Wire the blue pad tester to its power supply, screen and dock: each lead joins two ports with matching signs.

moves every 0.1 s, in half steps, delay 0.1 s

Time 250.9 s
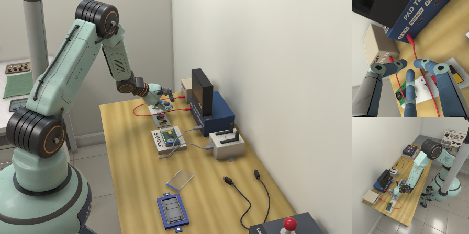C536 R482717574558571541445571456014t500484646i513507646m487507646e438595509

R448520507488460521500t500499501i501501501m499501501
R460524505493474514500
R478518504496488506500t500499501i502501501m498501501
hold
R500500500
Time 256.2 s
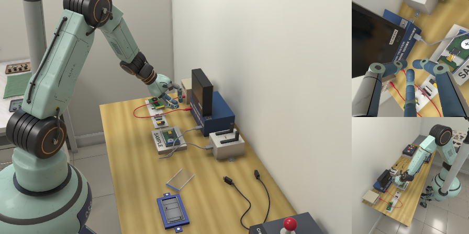C536 R497698544561579502422561490012t500485646i512507645m489507645e437581492

R549490420494564511500t500499501
R549492424498564514500i503501502m497502502
R548494427499562516500
R547496430501560517500
R547500430505560520500
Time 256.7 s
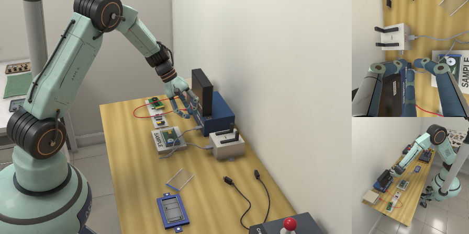C536 R510696523542586470421550535017t500484646i515508647m486508647e446584489

R548502432508558523500
R546502432509556524500
R544504433511554524500
R546508432515554524500
R546510432519552526500
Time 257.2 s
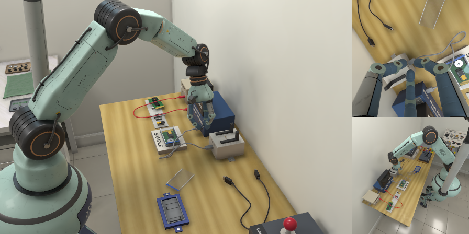C536 R521698504504594467443529577017t500484646i515508647m486508647e460591481

R545512431522552527500
R545516431525550526500
R544520429528548527500
R545524426532546527500
R545528426535544523500
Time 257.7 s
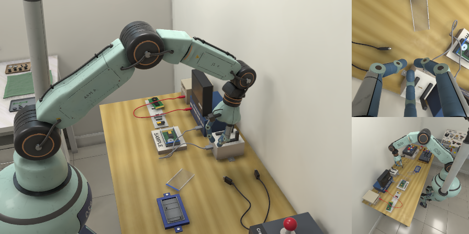C536 R532702486469595497481497598017t500484646i515508647m486508647e476604465

R544532424539542522500
R542538425542540520500
R540550426545538516500
R540558429544536515500
R531556444536528510500
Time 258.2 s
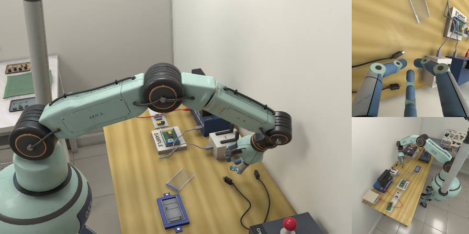C536 R543714468461580546521459589017t500484646i515508647m486508647e489627442

R521544464525516506500
R508526483514508502500
hold
R500500500
hold
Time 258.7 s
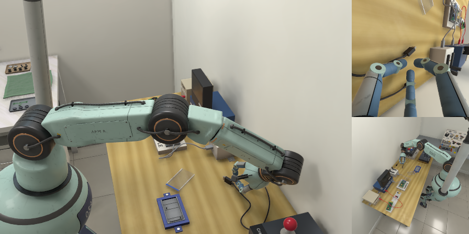C536 R546720463463572558529449581017t500484646i515508647m486508647e491637435

R499502503501500497500t500504500i496498500m504498500
R485510509508500489500t500503499i495497498m505497498
R466516516518500481500t500503500i497498500m503498500
R456520518524500476500t500502499i496498498m504498498
R459520517523498478500t500499500i500501500m499500500
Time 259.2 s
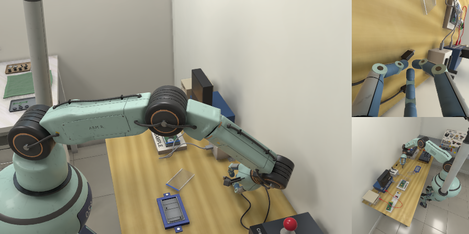C536 R539723467473568568521435573007t500488646i510505646m490506646e488627434

R476516509514498487500t500503499i496498498m504498498
R493512503t500500501i501501501m499501501
R500512500
R500512500
hold
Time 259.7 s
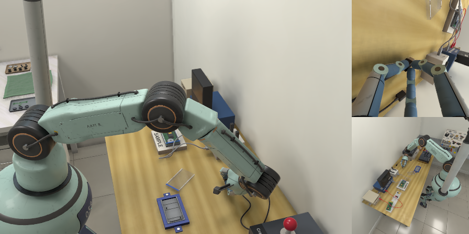C536 R537726468475566571517431571008t500487647i510506646m492508646e488627433

R500506500m496498501
hold
Rm495497502
R501504502498500501500
R503506505491500509500m494496502
R505508511484500514500
